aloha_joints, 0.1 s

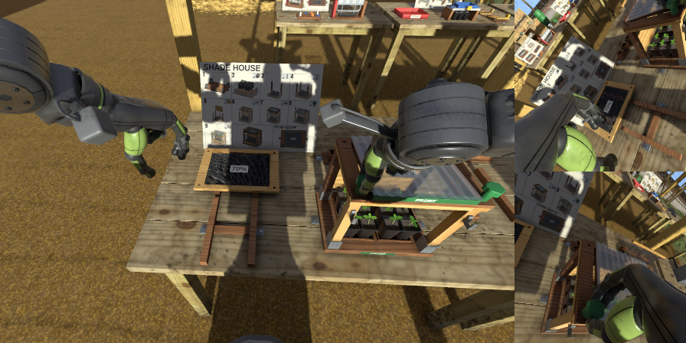R joints 120 50 -105 136 75 -93 107, 389 -188 274, -2 1 -100, 92 -40 -2, 20, tips 16 28 124, 24 65 125, 6 62 125, -10 43 56, -22 42 51. L joints 148 60 -130 132 97 -52 32, 383 177 318, 2 3 -100, -81 58 1, 44, tips 16 -17 124, 24 -76 125, 6 -76 125, -10 -40 66, -21 -39 60. Torso joints 461. Base. Head 2 48. Camera 100 4 609, 67 3 -74, 4 -100 0
[2.581, 1.053, -2.263, 2.297, 1.700, -0.908, 0.556, 0.46, 0.016, -0.017, 0.124, 0.024, -0.076, 0.125, 0.006, -0.076, 0.125, -0.010, -0.040, 0.066, -0.021, -0.039, 0.060, 2.091, 0.869, -1.833, 2.374, 1.308, -1.621, 1.874, 0.21, 0.016, 0.028, 0.124, 0.024, 0.065, 0.125, 0.006, 0.062, 0.125, -0.010, 0.043, 0.056, -0.022, 0.042, 0.051, 0.461, 0.000, 0.000, 0.000, 0.041, 0.833]

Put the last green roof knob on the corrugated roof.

[2.582, 1.053, -2.263, 2.296, 1.701, -0.908, 0.555, 0.46, 0.015, -0.017, 0.124, 0.024, -0.076, 0.125, 0.006, -0.076, 0.125, -0.010, -0.040, 0.065, -0.021, -0.039, 0.060, 2.154, 0.669, -1.927, 2.258, 1.495, -1.769, 2.331, 0.06, 0.018, 0.047, 0.119, 0.022, 0.055, 0.122, 0.006, 0.055, 0.123, -0.010, 0.043, 0.056, -0.021, 0.041, 0.051, 0.461, 0.000, 0.000, 0.000, 0.041, 0.833]
